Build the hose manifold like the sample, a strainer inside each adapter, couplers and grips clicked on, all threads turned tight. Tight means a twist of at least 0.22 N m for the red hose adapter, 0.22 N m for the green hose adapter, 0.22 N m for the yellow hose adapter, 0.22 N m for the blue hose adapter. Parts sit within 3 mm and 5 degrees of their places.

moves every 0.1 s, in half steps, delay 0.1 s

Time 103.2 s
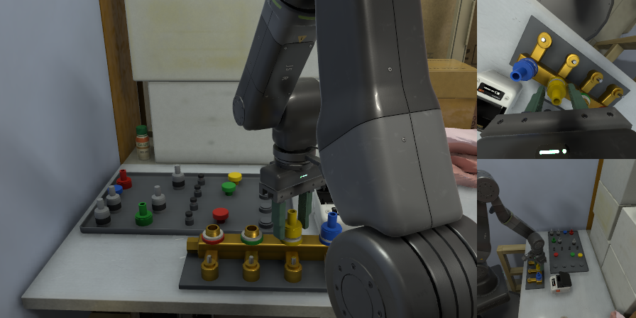C524 R522606411500600500422500437047e522467367

R500498498500392500500
R500498498500390500500
R500500500500390500500
R500500500500390500500
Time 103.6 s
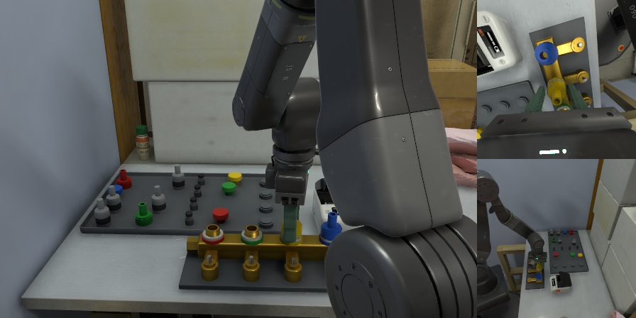C524 R522606411501600500479500402047e522467366

R502500500498390500500
R502498498498390500500
R500498500500390502500
R500500498500390502500
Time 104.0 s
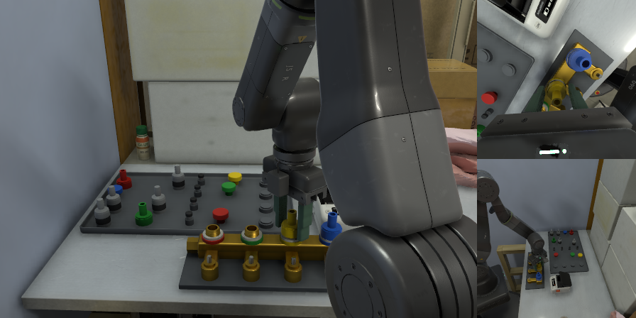C524 R522606411501600500559500419047e522467367

R500500498500390500500
R500500500500390500500
R500498500500392500500
R500498498500392500500
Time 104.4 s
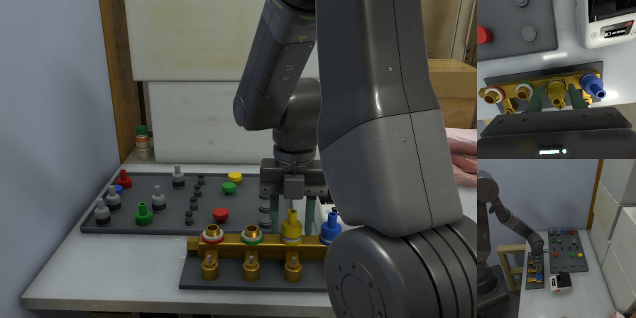C524 R522606411500600500600500500047e522467367

R500500498500390500500
R502500500500390500500
R502500500500390500500
R500500498500390500500
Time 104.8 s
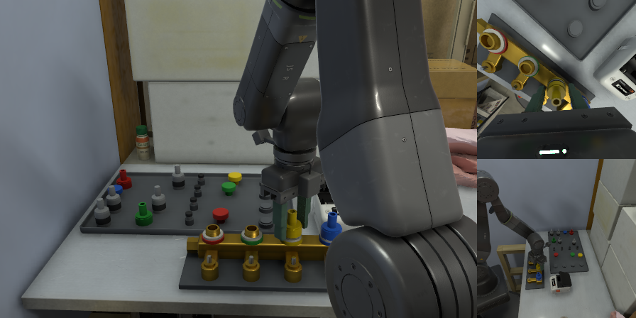C524 R522606411500600500568500574047e522467367

R500500498500390500500
R500498498500390500500
R500498500500390500500
R500500500500390500500
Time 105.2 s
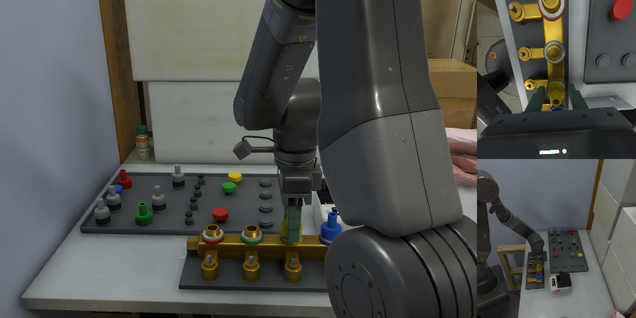C524 R522606411500600500491500600047e522467367

R502500498500390500500
R502500498500392500500
R500498500500392500500
R500498500500390500500
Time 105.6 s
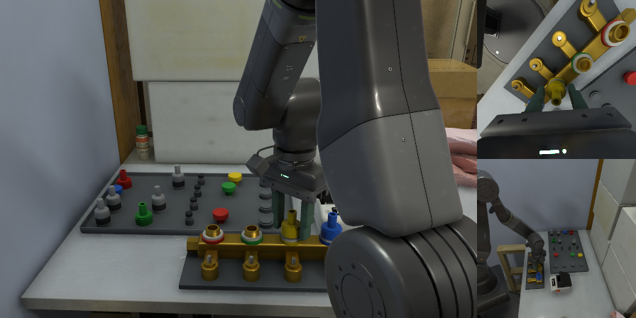C524 R522606411500600500420500560047e522467367

R500500498500390500500
R502500498498416500500
R500500500498460500500
R500498500500490502500
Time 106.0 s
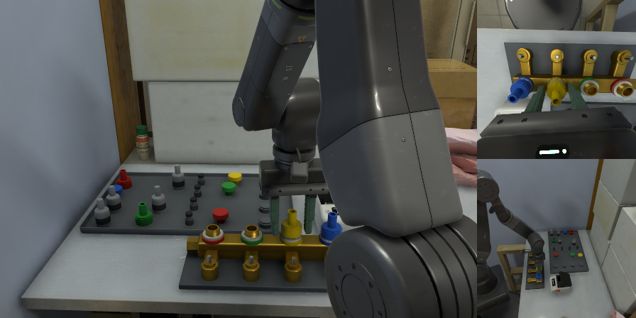C524 R522606411500600500401500489047e522467367

hold
R502500498500500500500
hold
R500500498500500500460
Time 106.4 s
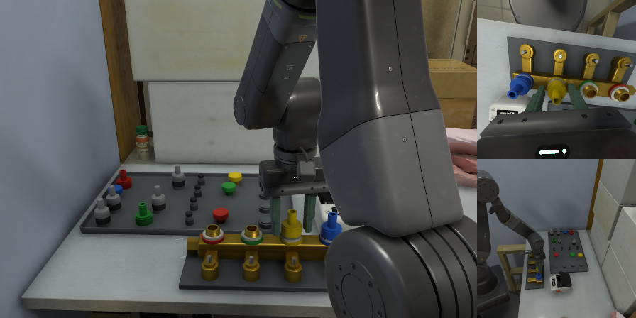C524 R522606411500600500401500484047e522467367

R500498498500500500460
R500498500500500500460
hold
R502500498500500500464
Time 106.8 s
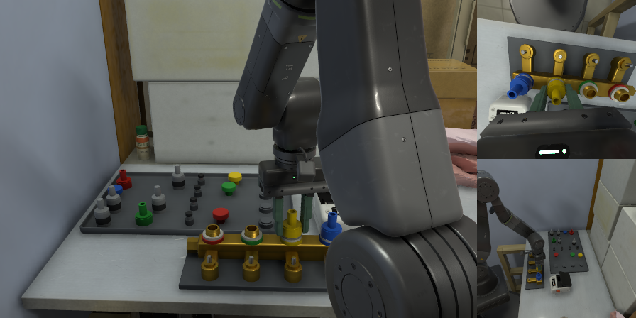C524 R522606411500600499401500484035e522467367

hold
R502500498500526500500
R500500498500570500500
R500500498500600500500
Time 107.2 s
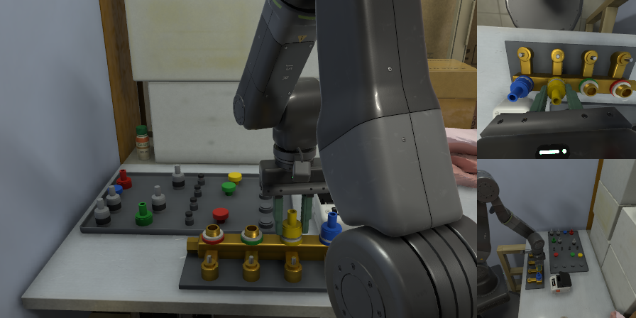C524 R522606411500600499400500499035e522467367

R500500498500608500500
R500500498500610498500
R500500498500610498500
R500500500500610498500
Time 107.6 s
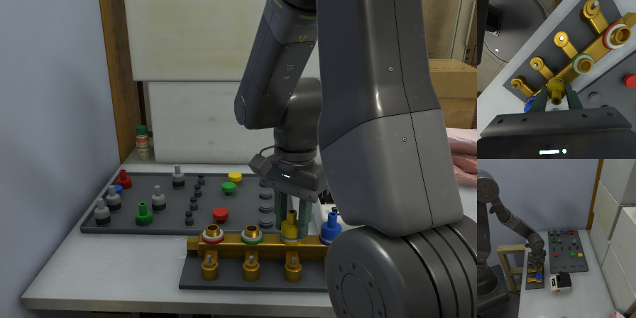C524 R522606411499600500431500572035e523467367

R500500500500610498500
R500500500500610498500
R500500500500610498500
R500498500500610498500
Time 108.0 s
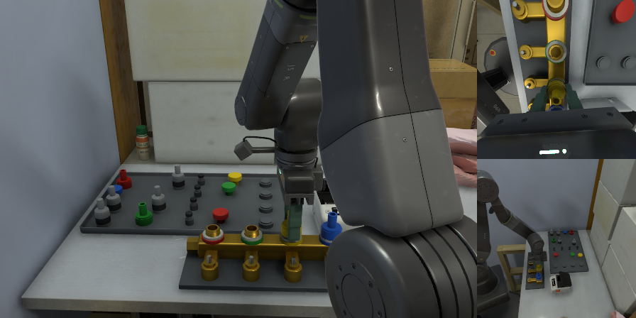C524 R522606411499600500507500600035e523467367

R500498500500610498500
R500498500500610498500
R500498500500610500500
R500498502500610500500
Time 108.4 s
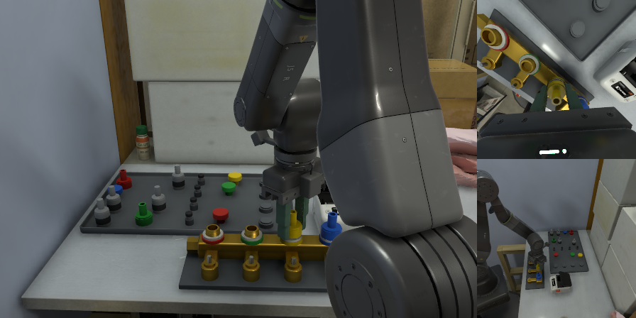C524 R522606411500600501579500562035e523467366

R500498502500610500500
R500498502500610500500
R500498502500610500500
R500498502500610500500
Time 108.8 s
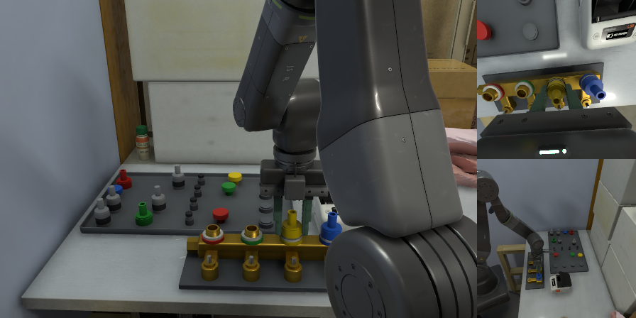C524 R522606411500600501600500493035e522467366

R500498502500610500500
R500498502500610500500
R502498502500610500500
R502498502500610500500
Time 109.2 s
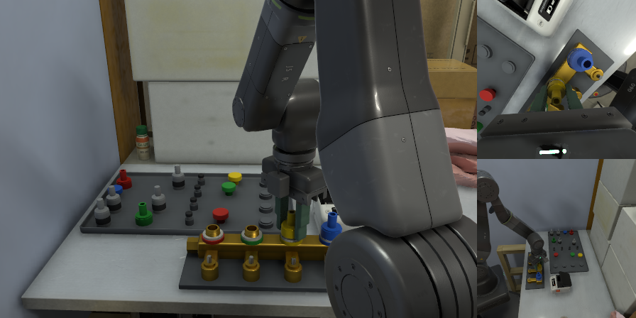C524 R521606411500600500562500422035e522467367

R502498502500610500500
R502498500500610500500
R502498500500612500500
R502498500500612500500
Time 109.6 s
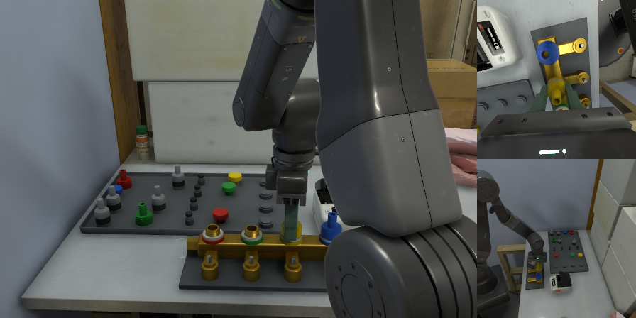C524 R521607411500600500473500404035e522467367

R502496500500610498500
R502496500500584498500
R502496500500540500500
hold
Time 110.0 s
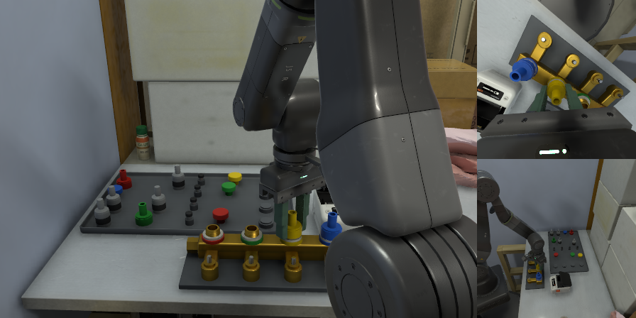C524 R521607411500600500420500440035e522467367

hold
R502496500500500500512
hold
hold
hold
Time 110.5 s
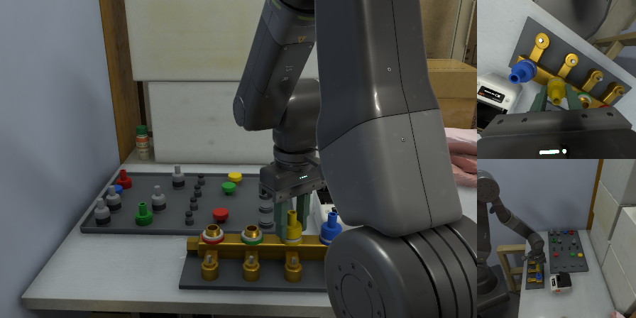C524 R521607411500600500417500444039e522467367

hold
hold
R500500498500492500500
R500500498500456500500
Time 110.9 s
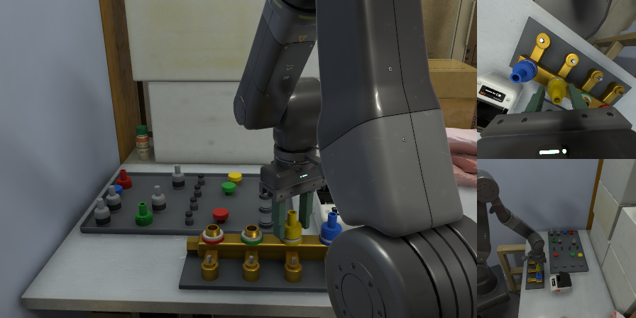C524 R522606411500600500417500444047e523467367

R500500498500418500500
R502500498500402500500
R502500498500398500500
R500498500500398500500
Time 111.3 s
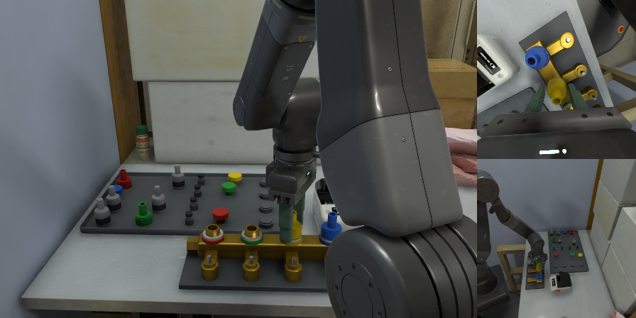C524 R522606411500600500464500407047e522467367

R500498500500398500500
R500500498500396500500
R500500498500396500500
R500498500500398500500
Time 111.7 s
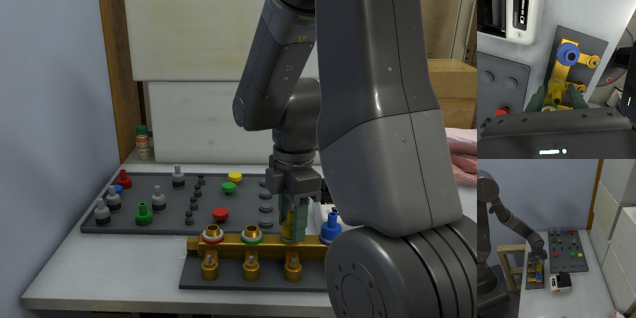C524 R522606411501600500541500409047e522467367

R500498500500398500500
R500500500500398500500
R500500498498398500500
R502498498498398500500
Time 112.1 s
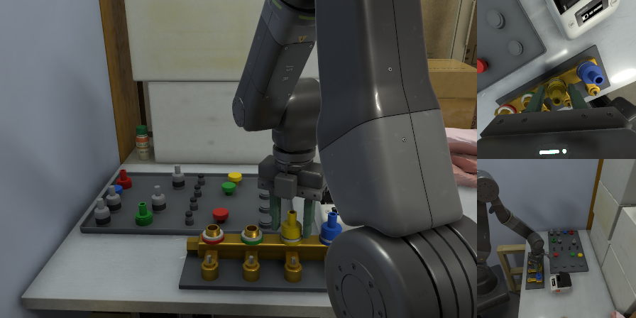C524 R522606411500600501589500455047e522467366

R502498500500398502500
R500500500500396502500
R500500498500396500500
R500500498500398500500
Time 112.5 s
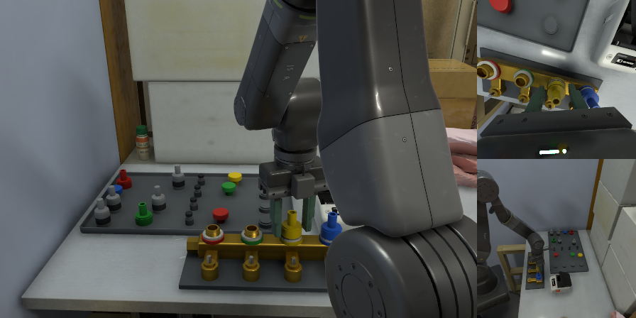C524 R522606411499600500592500540047e523467367

R500498498500398500500
R500498500500398500500
R500500500500398500500
R502500498500398500500
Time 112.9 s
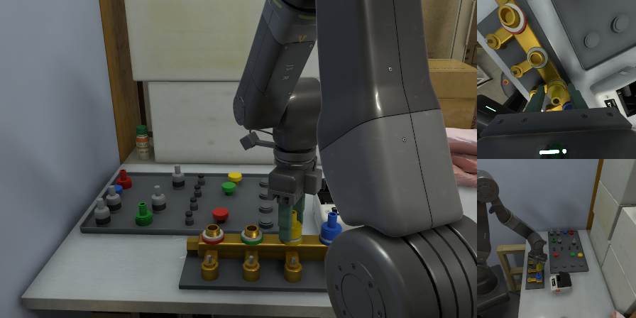C524 R521606411500600500538500593047e522467367

R502498498500396500500
R500498498500396500500
R500500500500398500500
R500500500500398500500
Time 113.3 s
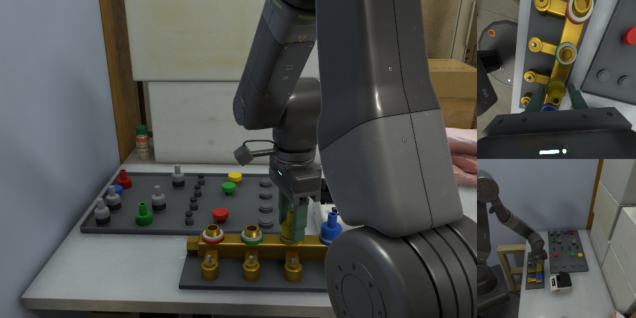C524 R521606411500600500461500592047e522467367

R502500500500398502500
R502500498500398502500
R500498498500398500500
R500498498500398500500
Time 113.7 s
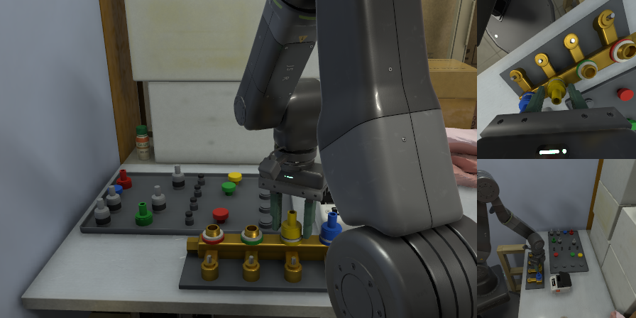C524 R522606411500600500408500538047e523467367

R500500500500404500500
R500500500500440500500
hold
hold
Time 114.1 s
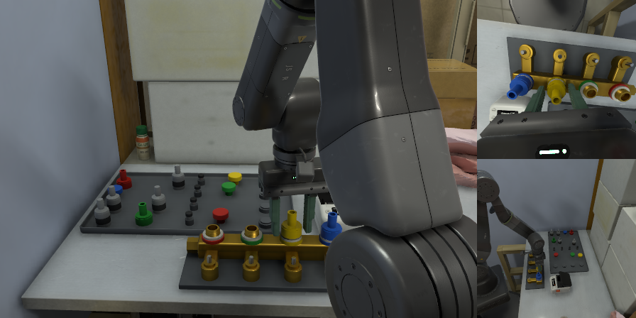C524 R522606411500600500401500484047e522467367

R502498498500500500500
hold
R500500498500500500460
R500500500500500500460
R500500500500500500460
R500500498500500500461
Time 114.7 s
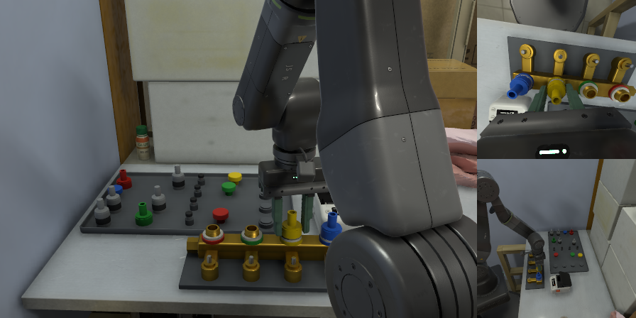C524 R522606411500600499401500483036e522467367

R502500498500508500500
R502500498500546500500
R502500498500588500500
R500500498500606500500
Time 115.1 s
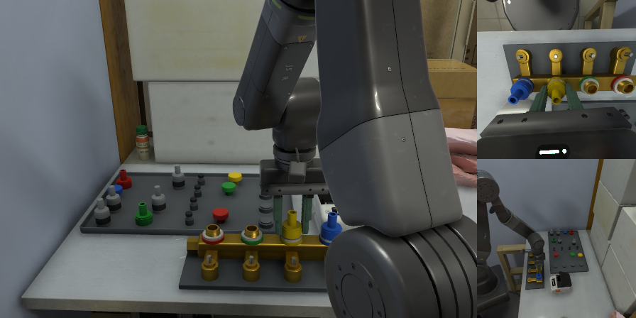C524 R522606411500600499400500507035e522467367

R500498498500610500500
R500498498500610500500
R500498498500610500500
R500498500500610500500
